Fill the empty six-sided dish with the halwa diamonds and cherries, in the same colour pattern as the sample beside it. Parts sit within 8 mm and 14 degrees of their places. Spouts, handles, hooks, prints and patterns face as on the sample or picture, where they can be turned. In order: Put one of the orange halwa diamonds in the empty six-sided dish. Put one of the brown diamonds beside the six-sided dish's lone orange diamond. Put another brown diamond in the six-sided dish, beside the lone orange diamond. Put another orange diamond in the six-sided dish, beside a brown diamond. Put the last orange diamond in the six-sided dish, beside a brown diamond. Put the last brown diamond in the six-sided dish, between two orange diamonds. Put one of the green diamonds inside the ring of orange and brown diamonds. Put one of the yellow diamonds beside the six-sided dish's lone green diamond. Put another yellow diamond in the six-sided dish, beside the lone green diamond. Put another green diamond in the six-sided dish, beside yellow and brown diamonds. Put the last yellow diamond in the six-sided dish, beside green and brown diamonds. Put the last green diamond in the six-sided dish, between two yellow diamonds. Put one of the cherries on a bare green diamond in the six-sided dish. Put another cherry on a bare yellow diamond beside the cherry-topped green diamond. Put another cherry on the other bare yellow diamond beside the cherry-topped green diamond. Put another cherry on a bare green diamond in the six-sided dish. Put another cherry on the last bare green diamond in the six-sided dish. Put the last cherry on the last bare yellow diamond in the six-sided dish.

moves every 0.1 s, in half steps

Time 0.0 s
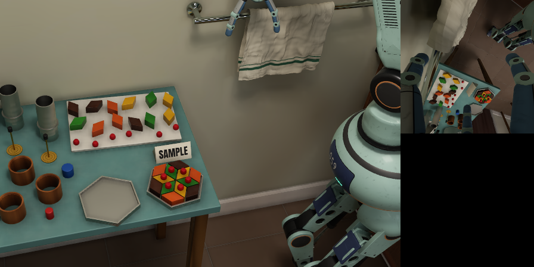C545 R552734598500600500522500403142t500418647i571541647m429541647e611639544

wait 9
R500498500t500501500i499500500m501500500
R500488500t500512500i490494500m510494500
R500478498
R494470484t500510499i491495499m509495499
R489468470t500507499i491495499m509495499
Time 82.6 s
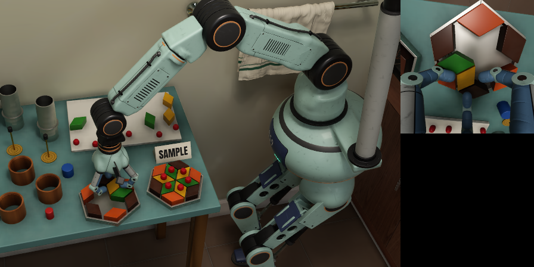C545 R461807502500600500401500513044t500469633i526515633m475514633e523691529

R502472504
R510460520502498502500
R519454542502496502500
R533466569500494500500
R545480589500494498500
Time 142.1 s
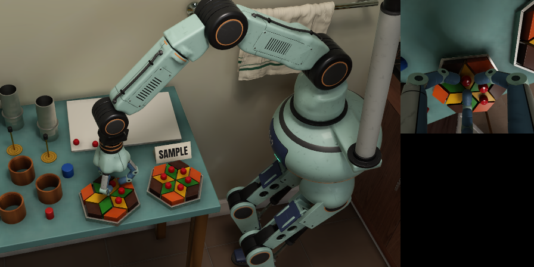C545 R462805501500600500570500429029t500477632i519511632m481511633e525689529

R498464522500502500500
R495462544500504500500
R493470572500506498500
R490484590500506498500
R488494600500506500500
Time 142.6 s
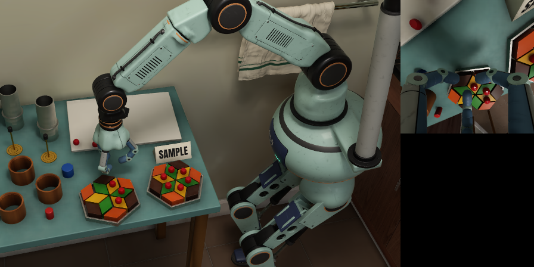C545 R461797515500600500568500426030t500477632i520512633m480512633e526682537

R488498602502506500500
R488500602502508500500
R490504598500508500500
R490512592500506500500
R491520582502506500500
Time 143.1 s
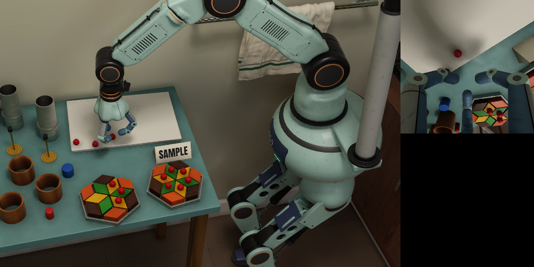C545 R458798542500600500563500422030t500477632i520512633m480512633e525681549

R495532554502506500500
R498540528500506500500
R498536512
R498526502
R500514498
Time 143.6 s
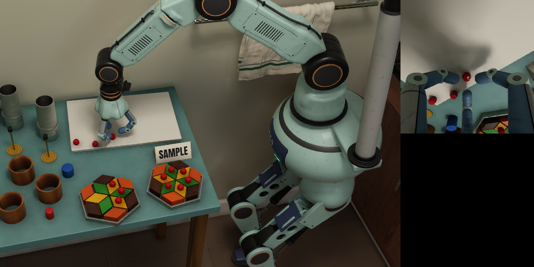C545 R457807550500600500560499420030t500477632i520511633m480512633e521686553

hold
hold
hold
R500510502t500506500i496498500m504497500
R498518502
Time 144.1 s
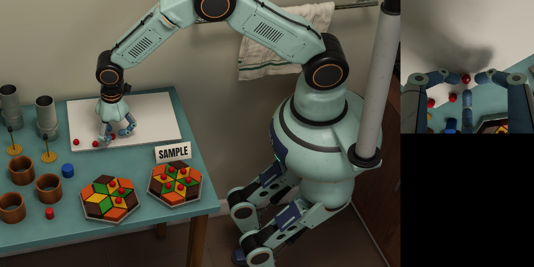C545 R457809550500600500560500420026t500480632i519511633m482510633e520687553

R498516500i496498500m504498500
R500510500t500503500i496497500m505498500
R500506500t500503500i496497500m505498500
Rt500503500i496498500m505497500
Rt500504500i495498500m505497500
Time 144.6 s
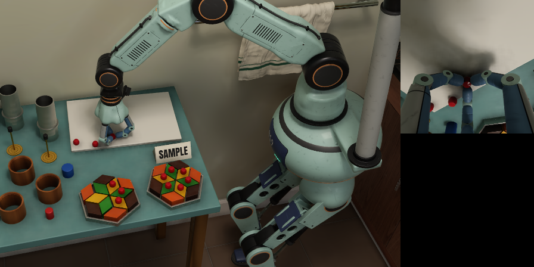C545 R457811550500600500560500420014t500485633i513507633m488507633e519688553

Rt500499500i495498500m500500499
Rt500500499i498499498m502498498
Rt500502498i497498496m504497496
R500500500t500502499i499499498m504498498
R500490500
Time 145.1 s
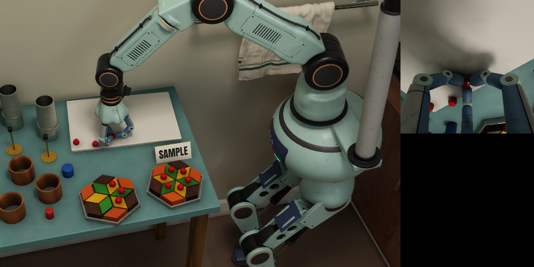C545 R457810550500600500560500420013t500484632i512506632m488507633e519688553

R500476500500502500500
R500458498500506500500
R500446488500510500500
R503448456500516500500
R503462422500522500500
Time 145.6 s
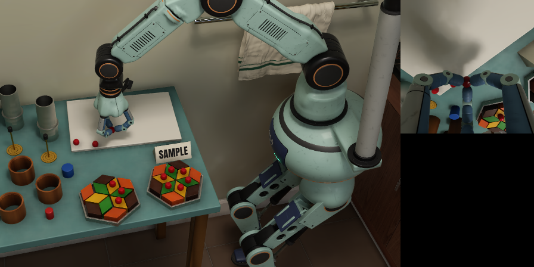C545 R457799544500600500552500414013t500484632i512506632m488507633e524682551

R502478400500526500500
R504492394500526500500
R504500394500526500500
R504500390500526500500
R504500390500526498500
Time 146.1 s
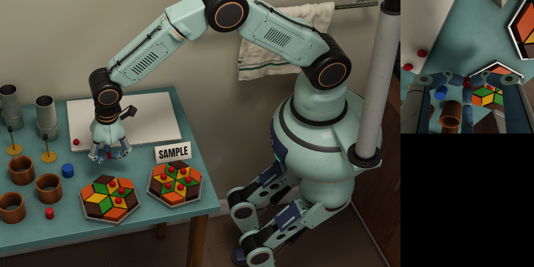C545 R458797515500600501529501404013t500484632i513506632m488507633e525684537

R504502392498526500500
R504502396498526500500
R506504406498524500500
R503512418498524500500
R503520430500524500500
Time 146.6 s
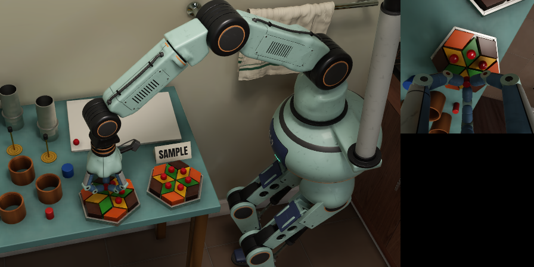C545 R459799489501600501506501400013t500484632i513506632m488507633e525691525

R501530452500522500500
R500534474498518500500
R500532490498512500500
R500522498
R500510500
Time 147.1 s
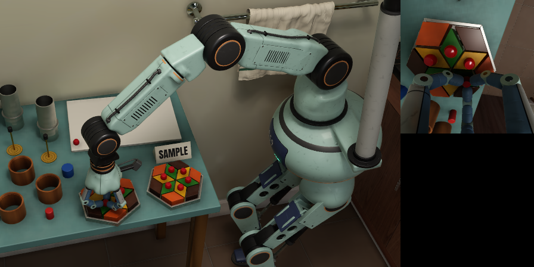C545 R459806484501600500494500400013t500484632i513506632m488507633e523698520

hold
hold
Rm502498499
Rt500501500i499500500m501499500
Rt500499500i501501500m499501500
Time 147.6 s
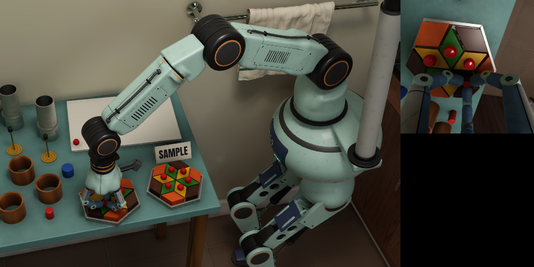C545 R459806484501600500494500400013t500484633i513507633m488507633e523698520

Rt500496500i503502500m497502500
R500502500t500494500i505503500m495503500
Ri505503500m494503500
Rt500498500m496502500
R500498500t500497500i504502500m496502500
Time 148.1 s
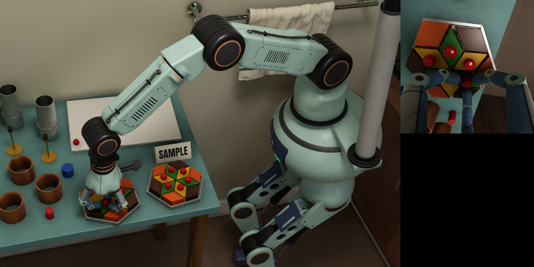C545 R459806484501600500494500400026t500479633i518510633m482510633e523698520

R500486500t500498500
R500472500
R500450500500502502500
R498432504i500501500
R490426522500504500500
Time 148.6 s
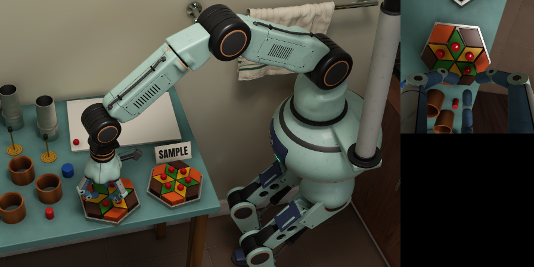C545 R459794485499600500493500400031t500477633i520511633m480512633e526692522

R477432544500504498500
R465454569500504498500
R459480587500504500500
R454494595500504500500
R454500595500504500500
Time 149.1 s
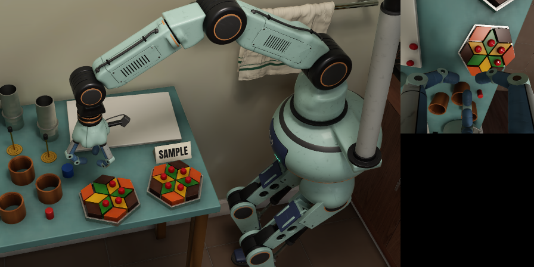C545 R449786506500600500489500401031t500477633i520512633m480512633e524688532

R454502595502504500500
R452500597502504500500
R452500597500506500500
R454504595
R456514593502504502500
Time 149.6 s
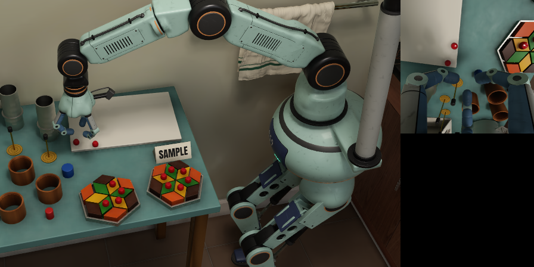C545 R436786532500600500485500401031t500477633i520512633m480512633e517694544

R459528587502504502500
R473552556500504500500
R486574526500506500500
R496574506
R500560500
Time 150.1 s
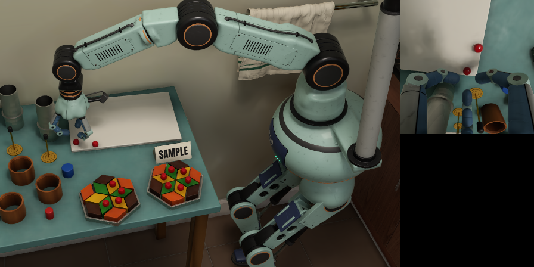C545 R431802543500600500481500402031t500477633i520512633m480512633e511706550

R502542500500502502500
R500528500
R500514500
hold
hold
hold
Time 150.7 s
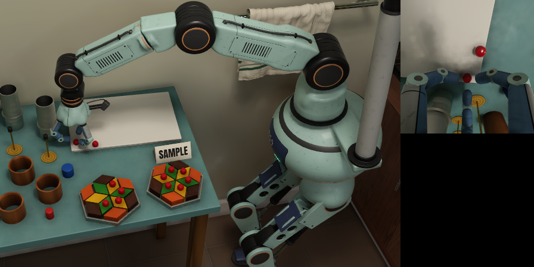C545 R431807543500600500480500402031t500477633i520512633m480512633e510709550

R500510498t500505500i496497500m505497499
R500520500
R498518500t500505500i496497500m505497500
R498510500t500504500i495498500m504498500
R500506500t500503500i495498500m504498500
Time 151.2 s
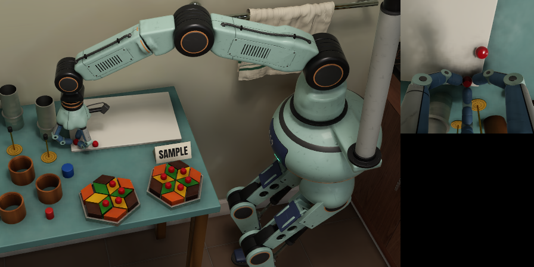C545 R431810543500600500481500402019t500483633i516509633m485508633e510712550

Rt500504500i495498500m505497500
Rt500504500i495497500
Rt500500499i498499498m502499498
Rt500501497i496498496m504498496
hold
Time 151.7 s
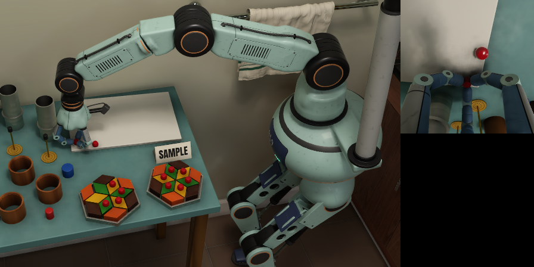C545 R431811543500600500481500402014t500484632i512507633m488507633e510712550

R500498500t500502499i497498498m503498498
R500488500
R500478500m503499498
R500460500
R500446498500502498500
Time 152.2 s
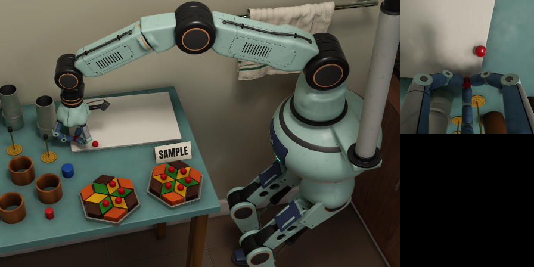C545 R431806543499600500481500402013t500484632i513507632m488507632e511709550

R508436486
R517434468500502500500
R529450440t500501499
R541474419500502500500i498499499m502499499
R546490411500504498500
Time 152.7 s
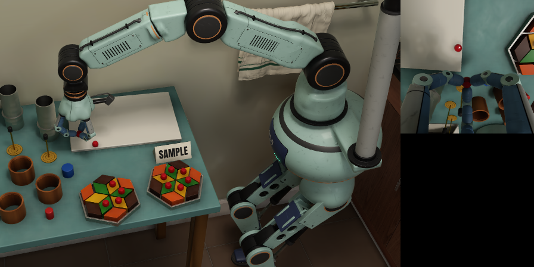C545 R437792531500600500478500402013t500484632i513507633m488507632e516696544

R548496411
R548500409500502500500
R548502409500502500500
R543508415500504500500
R539518427
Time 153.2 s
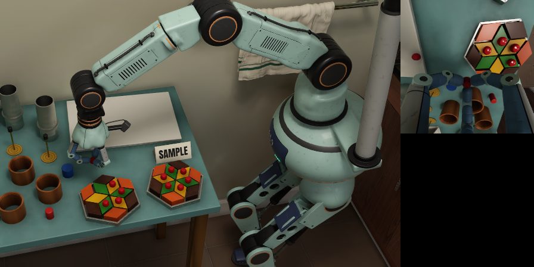C545 R450793507500600501476500403014t500484632i513507633m488507632e522691532

R529534444
R519544464498502498500
R508546484
R502542496500502500500
R500532500
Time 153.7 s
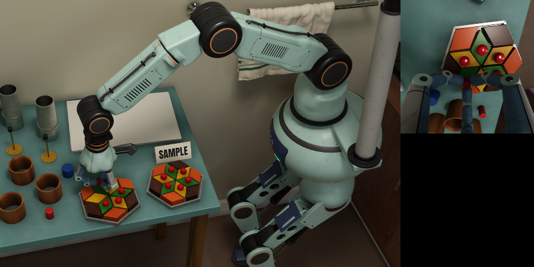C545 R454803498500600500474500403014t500484632i513507633m488507632e522695527

R500522500
hold
hold
R500500500
hold
Rt500501500m501499499
